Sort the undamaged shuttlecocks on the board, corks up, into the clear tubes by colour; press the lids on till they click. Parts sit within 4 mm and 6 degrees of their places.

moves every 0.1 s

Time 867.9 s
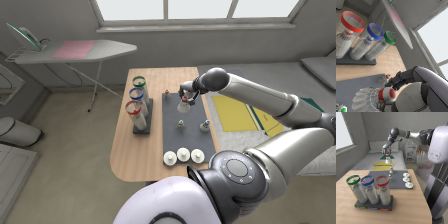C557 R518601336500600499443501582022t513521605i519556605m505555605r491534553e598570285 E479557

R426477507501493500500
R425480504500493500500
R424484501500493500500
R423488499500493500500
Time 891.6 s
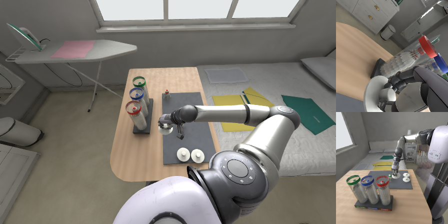C557 R497637318500600500407500538019t513523604i520554605m505555605r492534553e591580296 E479557

R482450556500517500500
R479452557500517500500
R476454557500517500500
R473456558500517500500
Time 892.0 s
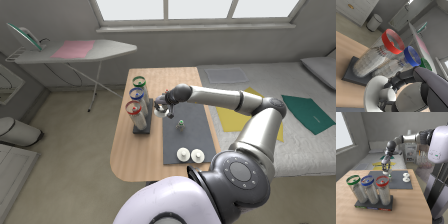C557 R491622336500600499416500554019t513523604i520554605m505555605r492534553e583578304 E479557

R470459558501517500500e459494532
R467462558501517500500e452495532
R463466558501517500500e446493531
R460470558500517500500e440492529
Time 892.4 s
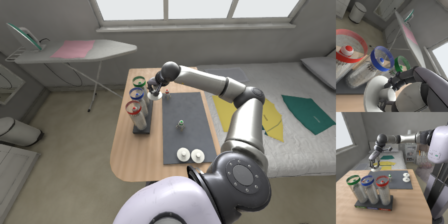C557 R482610354500600499427500568019t513523604i520554605m505555605r492534553e569576314 E479557

R455476557500517500500e436491525
R452483556501517500500e430492521
R450492552501516500500
R452501547501514500500
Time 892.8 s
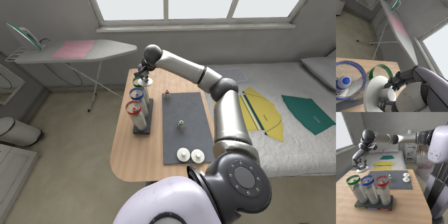C557 R468604372500600499441501580019t513523604i520554605m505555605r492534553e548574321 E479557

R460509537
R471513526502505500500
R483514515
R492513507
